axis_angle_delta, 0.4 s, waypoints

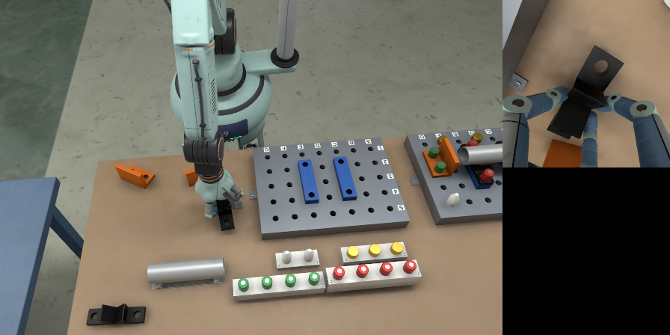R 352 -32 35, 0 4 -100, 8 -100 -4, 29, tips 0 -33 147, 12 13 142, -11 13 142. Base. Camera 908 18 961, -59 4 -81, 11 99 -3

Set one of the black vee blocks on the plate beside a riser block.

position: -1.4 8.2 4.9; rotation: 0.27 0.15 -0.95 1.9; gripper: 1.2; thumb: 0.0 2.7 -1.2; index: -1.2 -1.4 -1.0; middle: 1.2 -1.5 -1.0
base: 0.0 0.0 0.0
